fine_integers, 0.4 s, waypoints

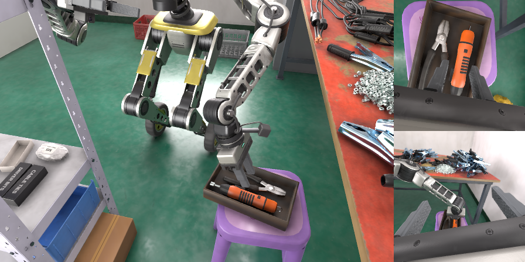R 465 117 907, 6 100 -7, 93 -3 36, 110. L 502 462 526, 3 44 -90, 100 -6 0, 39. Camera 971 507 1077, -70 -29 -65, -37 93 -1
46481,11663,90697,-11012,-15206,-14726,11000,50206,46202,52629,-20372,-19130,-4750,3863

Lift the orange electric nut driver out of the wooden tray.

46484,11662,90704,-11009,-15207,-14727,11000,51460,47971,45971,-20399,-19220,-4750,3861
